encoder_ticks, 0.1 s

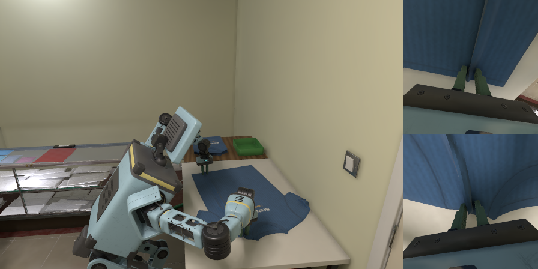R joints 139 61 -100 112 -84 89 -39, 492 -309 14, 0 0 -100, 100 0 0, 20. L joints -4 135 29 112 116 -61 -49, 495 313 14, 1 0 -100, -100 1 -1, 20. Torso joints 251. Base. Camera 27 -1194 875, 27 90 -34, 96 -29 -1
3635,2742,910,3325,1097,3056,1603,20,2003,3583,2382,3318,3369,1355,1492,20,251,0,0,2048

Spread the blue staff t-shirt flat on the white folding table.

3632,2739,907,3321,1098,3057,1601,20,1999,3584,2381,3318,3366,1359,1493,20,251,0,0,2048
